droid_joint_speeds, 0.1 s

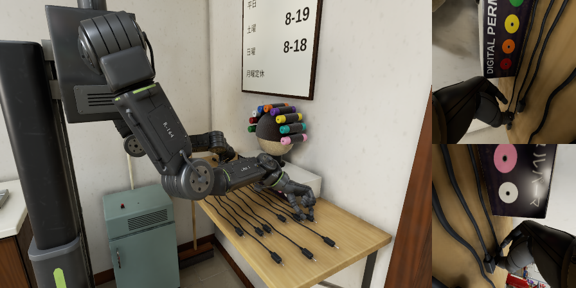R joints 18 8 -23 71 -38 -62 19, 580 -250 13, 0 -68 -73, 100 1 -1, 9, tips 13 24 104, 13 55 105, 5 37 62, -8 34 56, -18 33 50. L joints 11 -1 -23 84 -49 -73 15, 535 207 43, -2 68 -73, -100 -3 0, 9, tips 12 -24 105, 13 -54 105, 5 -37 62, -8 -34 56, -18 -33 50. Torso joints 881. Base. Camera 43 -704 444, 43 86 -29, 89 -45 -2

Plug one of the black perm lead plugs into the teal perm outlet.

[0.01, 0.00, 0.00, -0.05, -0.01, 0.03, 0.03, 0.94, 0.000, 0.020, 0.000, 0.000, -0.020, 0.000, 0.000, 0.000, 0.000, 0.000, 0.000, 0.000, 0.000, 0.000, 0.000, 0.00, 0.00, 0.00, 0.00, 0.00, 0.00, 0.00, 0.88, 0.000, 0.000, 0.000, 0.000, 0.000, 0.000, 0.000, 0.000, 0.000, 0.000, 0.000, 0.000, 0.000, 0.000, 0.000, 0.000, 0.000, 0.000, 0.00]
